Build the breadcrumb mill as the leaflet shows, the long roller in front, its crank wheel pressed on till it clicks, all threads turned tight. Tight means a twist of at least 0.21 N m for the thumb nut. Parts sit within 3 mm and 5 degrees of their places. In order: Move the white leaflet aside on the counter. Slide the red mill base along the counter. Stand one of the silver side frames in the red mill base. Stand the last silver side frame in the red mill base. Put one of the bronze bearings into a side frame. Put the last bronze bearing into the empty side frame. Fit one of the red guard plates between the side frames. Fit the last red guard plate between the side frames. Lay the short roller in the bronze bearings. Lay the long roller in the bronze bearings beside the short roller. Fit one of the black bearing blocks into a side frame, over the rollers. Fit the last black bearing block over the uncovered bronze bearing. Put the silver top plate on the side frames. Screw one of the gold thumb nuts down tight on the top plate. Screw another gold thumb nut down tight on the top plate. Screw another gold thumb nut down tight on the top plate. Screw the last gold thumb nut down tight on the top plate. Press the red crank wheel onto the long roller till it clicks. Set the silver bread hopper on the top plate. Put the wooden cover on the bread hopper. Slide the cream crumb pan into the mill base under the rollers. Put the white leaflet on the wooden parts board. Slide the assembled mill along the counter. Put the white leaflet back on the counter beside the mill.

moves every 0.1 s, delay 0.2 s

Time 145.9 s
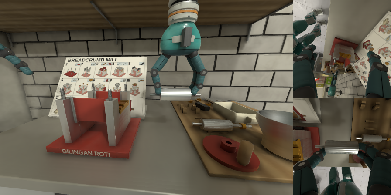C514 R511505316501599515600499500078t500451646i512547647m488545647e587448302 L418496306542591509479500598126t500575646i512426647m488426647e382470231 E480514

R446488500501499501500e447495508
R446491503e447498505
R447492506e448499501
R450493507e450499497
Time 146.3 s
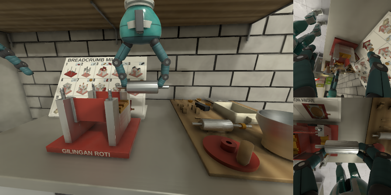C514 R488501317500599515600500501078t500451646i512547647m488545647e564447306 L418496306542591509479500598126t500575646i512426647m488426647e382470231 E480514

R456495507501500500500e455500495
R463496506e463500494
R473499505e473501495
R483502503e484502497
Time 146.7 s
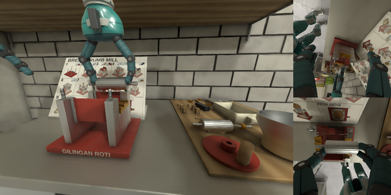C514 R470500320501599515600499501078t500451646i512547647m488545647e545447304 L418496306542590509479500598126t500575646i512426647m488426647e382470231 E480514

R492503501e493503499
Re498501500
R500498500
R500498500
